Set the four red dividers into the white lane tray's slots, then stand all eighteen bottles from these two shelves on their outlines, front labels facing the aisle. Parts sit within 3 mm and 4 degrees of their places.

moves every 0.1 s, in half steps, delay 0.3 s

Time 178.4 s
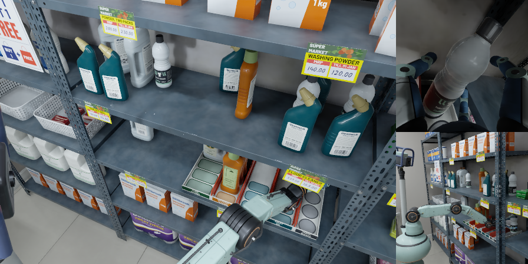C543 R629731445579498561561494421115t500436646i552542647m446539647e525688356

Rt500507500i508500499m493501499
hold
Rt500503499
hold
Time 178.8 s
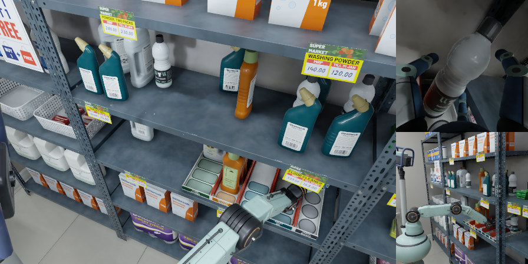C543 R629732445579498561561494421123t500444647i565540647m435539647e525689356

Rt500502500
hold
Rt500501500
hold
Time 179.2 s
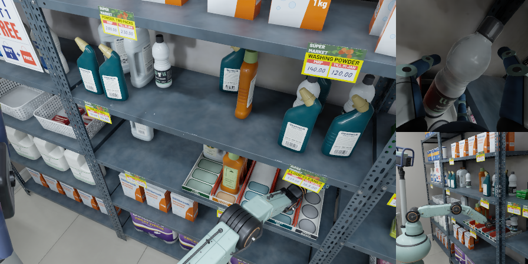C543 R629732445579498561561494421125t500447646i569540647m431540647e525689356

hold
hold
hold
R480500484
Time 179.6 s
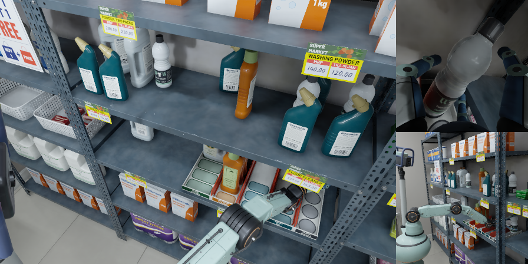C543 R629732445579498561561494421125t500448646i569540647m431540647e525689356

R455500467
R438494457
R429494454500498500500
R424490461500494500500
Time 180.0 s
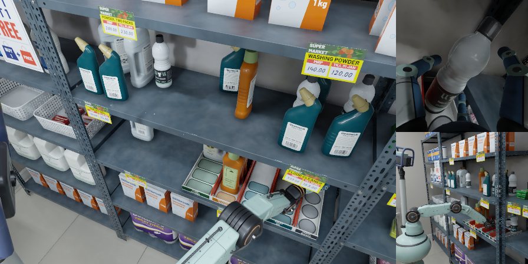C543 R628732444579498561561494421125t500448646i569540647m431540647e525686356

R423486471500492500500
R424484478500490500500
R426486480500490500500
R424490482500488500500
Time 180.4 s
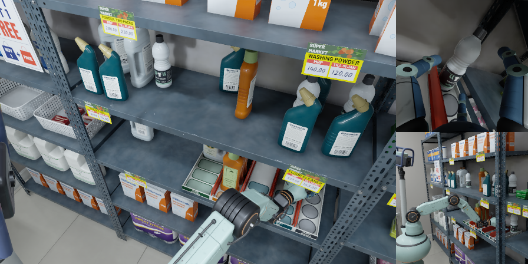C543 R610730434577498564563494423125t500448646i569540647m431540647e521668355

R418494481500486500500
R406498480500486500500
R398498479500484500500
R396498481500484500500
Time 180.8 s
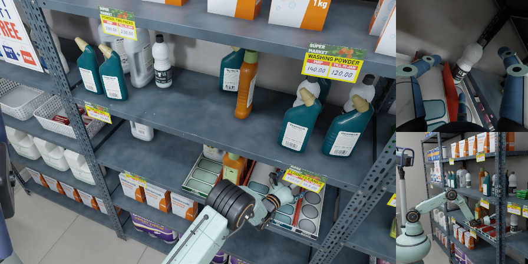C543 R593728430571498570570494429125t500448646i569540647m431540647e516657354

R396500481502484502500
R405500482502484502500
R411500484502486500500
R417500489500488500500
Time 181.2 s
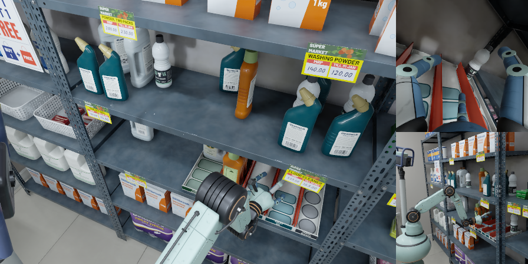C543 R571728425563499578577495437125t500448646i569540647m431540647e510649354

R418500493500488502500
R416500497500486502500
R413500501500486500500
R411500504502488500500
